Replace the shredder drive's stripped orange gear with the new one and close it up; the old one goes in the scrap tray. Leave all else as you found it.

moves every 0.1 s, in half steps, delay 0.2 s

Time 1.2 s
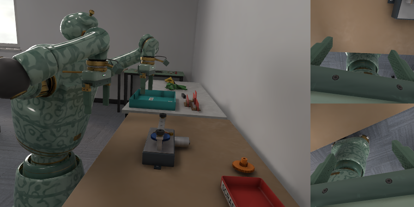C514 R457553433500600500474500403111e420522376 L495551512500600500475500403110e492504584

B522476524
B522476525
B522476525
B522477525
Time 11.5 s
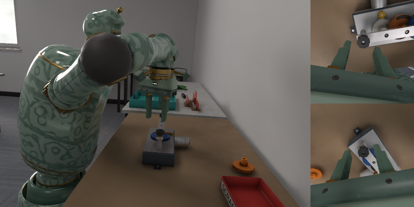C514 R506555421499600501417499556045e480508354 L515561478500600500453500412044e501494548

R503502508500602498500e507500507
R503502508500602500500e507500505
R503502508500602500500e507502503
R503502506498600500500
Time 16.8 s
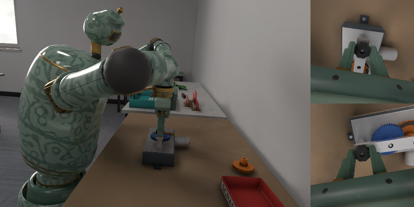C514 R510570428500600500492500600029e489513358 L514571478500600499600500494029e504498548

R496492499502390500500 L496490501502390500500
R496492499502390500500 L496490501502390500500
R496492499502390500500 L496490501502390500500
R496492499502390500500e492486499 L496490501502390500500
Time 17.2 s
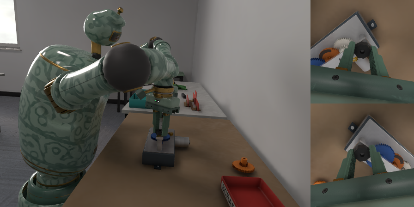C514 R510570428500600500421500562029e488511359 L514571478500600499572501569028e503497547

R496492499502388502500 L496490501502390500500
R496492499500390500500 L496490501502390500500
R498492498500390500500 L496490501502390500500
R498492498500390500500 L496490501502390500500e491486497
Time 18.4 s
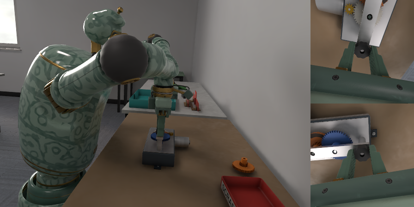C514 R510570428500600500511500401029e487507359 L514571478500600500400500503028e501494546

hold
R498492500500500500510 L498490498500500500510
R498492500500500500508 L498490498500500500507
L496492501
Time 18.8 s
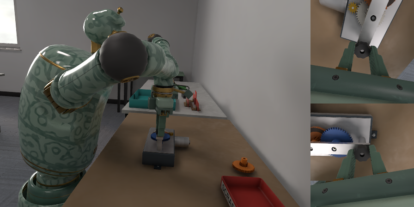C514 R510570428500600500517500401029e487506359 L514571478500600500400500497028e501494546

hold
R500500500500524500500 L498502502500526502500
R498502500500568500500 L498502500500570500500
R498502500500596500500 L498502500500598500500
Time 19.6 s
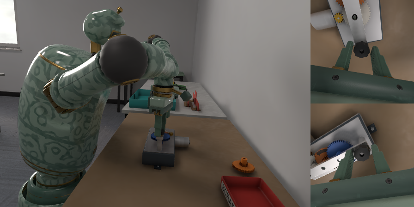C514 R510570427500600500456500410037e487508359 L514570478500600500419500558035e502495546

R498498500498606500500 L498498500500610500500
R500498500500606500500 L498498500498610500500
R500498500500606498500 L500498500498610500500
R498498500498606500500 L498498500500610498500e498498500
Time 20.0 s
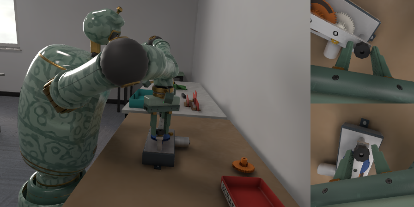C514 R510570428499600500405499470037e488509359 L514571478500600500488500599035e503496547

R498498500498608500500e502502502 L498500500500610498500
R500498500500608500500 L500500500500610500500
R498498500500606500500 L500498500500610500500
R498500500498606500500 L498498500500610500500
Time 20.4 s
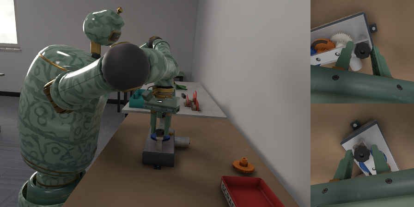C514 R510570427499600500412500548037e488511359 L514571478500600500565500576035e503497547

R498500500498606500500 L498498500500610500500
R498498500500606498500e500504500 L498498500500608500500
R498498500500606498500 L498498500500610502500
R500498500498606500500 L498498500500610502500
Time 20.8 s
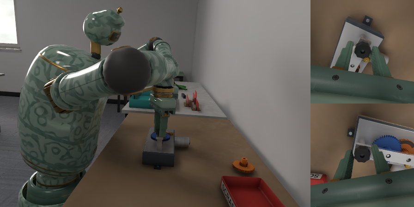C514 R510570428499600500473500596037e489513358 L514571478500600500600500503035e503498547

R500500500498606502500 L500500500498610500500
R498500500500606500500e502506500 L500500500498610500500
R498498500500606500500 L498498500500610500500
R498498500500608500500 L498498500500610500500
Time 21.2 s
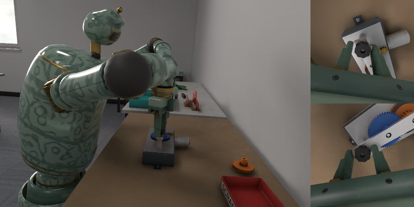C514 R510570427500600500551500586037e490515358 L514571478500600500569500428035e504499548

R500498500498606500500 L500498500500610500500
R500498500498596500500 L500498500500600500500e497494496
R498498500500580500500 L498498500500582500500
R498500500500554500464 L498498500500554500465
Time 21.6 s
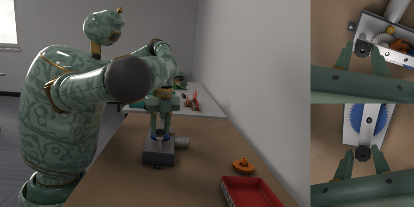C514 R510570427500600501595500532037e490517358 L514571478500600500504500400035e504499548

L498500500500524500500
L500500500
R496500501500500500500
R496498501500476500500 L498498498500474500500
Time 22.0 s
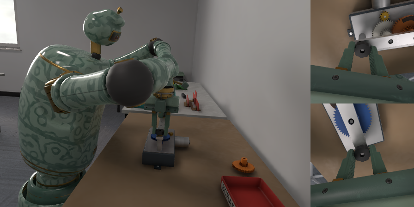C514 R510570427500600500598500481029e491518358 L514570478500600500453500412028e504499548

R496496501500430500500e496488499 L498496498500430500500
R496494501500398500500 L498494498500400498500
R496492501500388500500 L498492500500390498500
R496492501500388500500 L498492500500390500500
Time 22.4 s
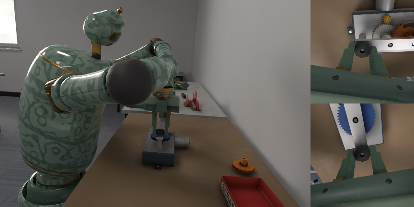C514 R510570427500600500600500504029e490517358 L514570478500600500474500403028e504499548

R496492501500388500500e496482501 L498492500500390500500
R496492501502390500500e492482501 L498492500502390500500
R496492501502388502500e494486501 L498492500502390500500
R496492501502388500500e494488501 L498492500502390500500e494488499
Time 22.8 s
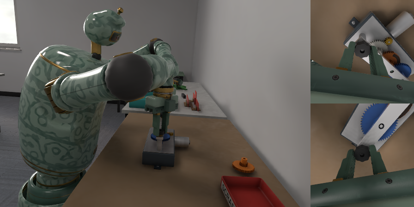C514 R510570427500600500572500569029e490515358 L514570478500600500545500411028e504499548

R496492501502390500500 L498492500502390500500
R496492501502388500500 L498492500502390500500
R496492501502388500500 L498492500502390500500
R496492499502390500500 L496492501502390500500
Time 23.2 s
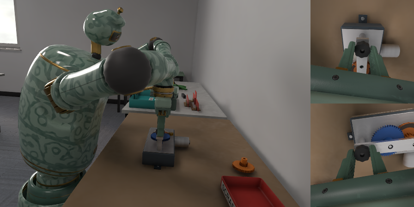C514 R510570428500600500488500599029e489512358 L514570478500600499598500483028e503497548

R496492499502390500500 L496492501500390500500
R496492499502388502500e492486501 L496492501500390500500e493488497
R496492499502388502500 L496492501502390500500
R496492499502390500500 L496492501502390500500
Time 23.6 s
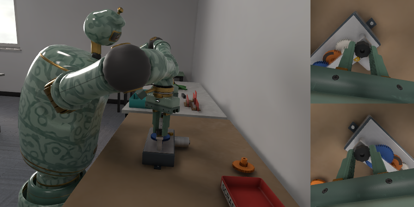C514 R510570428500600500418500558029e489511359 L514570478500600499579500561028e503497547

R496492499502390500500 L496492501500390500500
R496492499500388500500 L496492501500390500500
R498492498500388500500 L496492501500390500500
R498492498500390500500e494486503 L496492501500390500500e493488495
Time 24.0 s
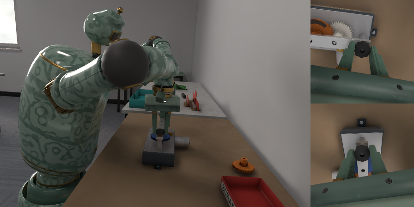C514 R510570428500600500402500479029e488510359 L514570478500600500508500600028e502496547

R498492498502390500500e494486503 L496492499502392500500e491484493
R498492498502388500500e494490501 L496492499502392500500e493488495
R498492498502388500500 L496492499500390500500e493490497
R498492500502400500500 L496492499500398500500
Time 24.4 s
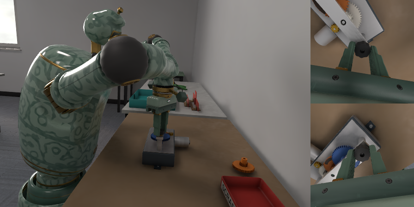C514 R510570428500600500450500414029e487508359 L514570478500600500433500574028e501494546

R498492500502416500500 L496492499500418500500
R498492500502444500500 L496492499500446500500
R498492500502476500500 L498492498500476500500
hold
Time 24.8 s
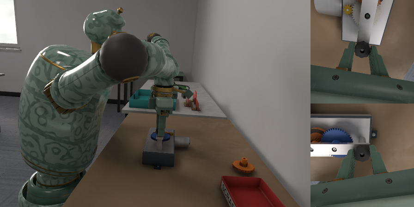C514 R510570428500600500522500402029e487507359 L514570478500600500400500509028e500492546

hold
R498492500502500500510 L498492498500500500510
R498492500502500500507 L498492498500500500508
hold
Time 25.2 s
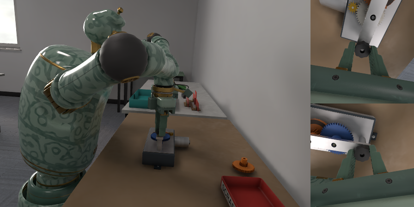C514 R510570428500600500532500405029e487507359 L514570478500600500400500498028e500492545

hold
R498500500500508500500 L498502500500508502500
R496500499498546500500 L498500500500546500500
R498502498498588500500 L498502500500588500500
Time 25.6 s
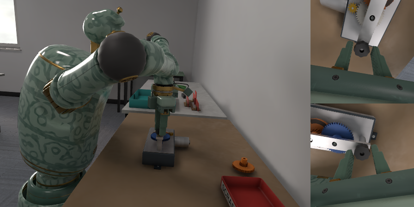C514 R510569428500600501532501405036e487506359 L514569478500600500400500498036e500492545

R500504500500606500500 L498504500500606500500
R500504500500610500500e500502498 L498502500500610500500
R498500500500610500500 L498500500500610500500
R496498503500610500500 L498498500498610500500
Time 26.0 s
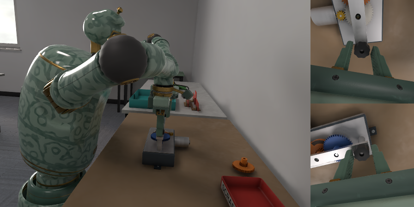C514 R510570427500600500479500402036e487508359 L514570478500600500413500550036e501494546

R498500500498610500500 L500498500498610500500
R500500500498610500500 L500500500500610500500
R500498500500610500500 L498498500500610500500
R498498500500610500500 L498498500500610500500
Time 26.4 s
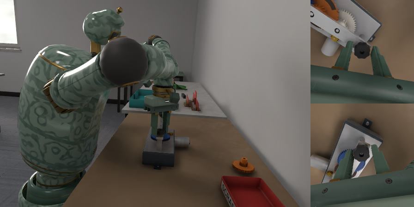C514 R510570427500600500414500450036e488509359 L514570478500600500478500598036e502496547

R498498500498610500500e502502502 L500498500500610500500
R498498500498610500500 L500500500498610500500
R498498500500610498500 L498498500498608500500e498498502
R498498500500610498500 L498498500500610500500
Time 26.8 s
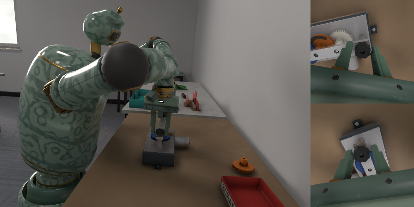C514 R510570427499600500405499530036e488511359 L514570478500600500558500582036e503497547

R498498500498610500500 L498498500500610498500
R500500500498610502500 L500500500500610500500
R500500500500610500500e500506498 L500500500500610500500
R498498498500610498500 L498498500500610500500
